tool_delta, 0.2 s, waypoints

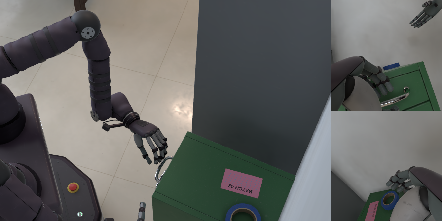R -20 1425 581, 42 38 82, 89 3 -46, 114, tips 15 -24 137, 21 109 141, 4 109 141, -13 110 136, -28 111 118. L -62 1710 905, 34 60 -72, -62 72 30, 28, tips 15 -20 139, 21 -63 140, 4 -64 140, -12 -63 136, -27 -66 121. Camera 2281, -1 84 55, 100 1 0

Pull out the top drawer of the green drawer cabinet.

R500500500500500500500 L494495521500499501493t501497500i500502500m500501500r500500500l500500500
